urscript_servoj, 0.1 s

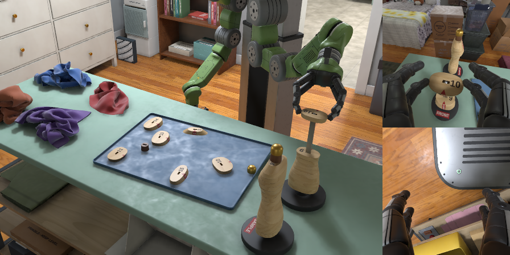R joints -9 -61 57 57 163 62 82, 179 -182 447, 0 0 -100, 0 100 0, 126, tips 18 -74 147, 18 74 147, -18 74 147, -18 -74 147. L joints 78 -1 83 54 68 -103 94, 340 723 1077, 70 50 -50, 58 -81 0, 80, tips 18 48 147, 18 -48 147, -18 -41 147, -18 40 147. Torso joints 577. Base. Camera 1110 1413 1627, -43 -74 -52, -86 51 -1
servoj([-0.1492, -1.0585, 0.9903, 0.9927, 2.8497, 1.0828, 1.4279]) # right
rq_move(0) # right
set_thumb([0.018, -0.074, 0.147]) # right
set_index([0.018, 0.074, 0.147]) # right
set_middle([-0.018, 0.074, 0.147]) # right
set_ring([-0.018, -0.074, 0.147]) # right
servoj([1.3631, -0.0130, 1.4437, 0.9487, 1.1885, -1.7999, 1.6473]) # left
rq_move(93) # left
set_thumb([0.018, 0.048, 0.147]) # left
set_index([0.018, -0.048, 0.147]) # left
set_middle([-0.018, -0.041, 0.147]) # left
set_ring([-0.018, 0.040, 0.147]) # left
set_torso([0.577])
set_base([0.000, 0.000, 0.0000])

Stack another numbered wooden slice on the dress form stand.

servoj([1.3646, -0.0366, 1.4314, 0.9656, 1.1813, -1.7801, 1.6259]) # left
set_middle([-0.018, -0.031, 0.146]) # left
set_ring([-0.018, 0.031, 0.146]) # left
set_base([0.000, 0.000, 0.0001])
